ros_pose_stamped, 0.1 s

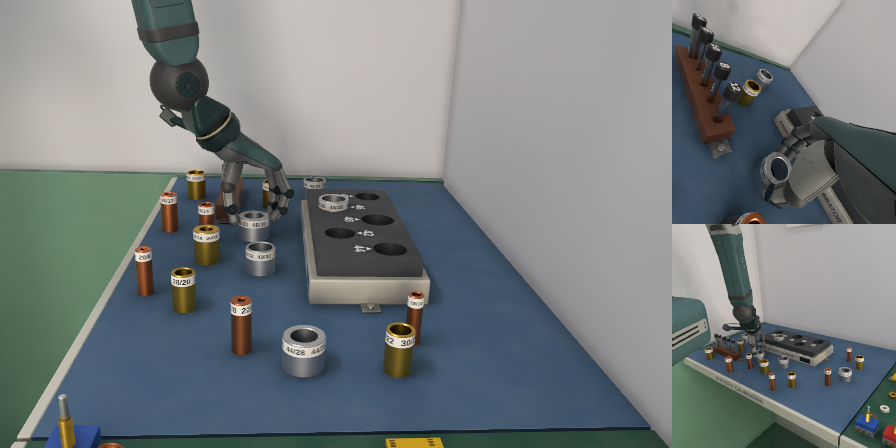R 600 48 37, 0 0 -100, 100 6 0, 46, tips 16 16 124, 24 77 125, 7 77 125. Camera 284 -807 356, 45 83 -34, 89 -46 5
pose: {position: {x: 0.5998, y: 0.0485, z: 0.0370}, orientation: {x: -0.685, y: -0.728, z: 0.001, w: 0.001}}
gripper: {position: 0.0458}
thumb: {thumb_x: 0.0157, thumb_y: 0.0164, thumb_z: 0.1245}
index: {index_x: 0.0242, index_y: 0.0770, index_z: 0.1253}
middle: {middle_x: 0.0066, middle_y: 0.0774, middle_z: 0.1255}

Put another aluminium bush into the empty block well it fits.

pose: {position: {x: 0.5998, y: 0.0485, z: 0.0371}, orientation: {x: -0.686, y: -0.728, z: 0.001, w: 0.000}}
gripper: {position: 0.0375}
thumb: {thumb_x: 0.0147, thumb_y: 0.0204, thumb_z: 0.1245}
index: {index_x: 0.0242, index_y: 0.0720, index_z: 0.1253}
middle: {middle_x: 0.0066, middle_y: 0.0724, middle_z: 0.1255}
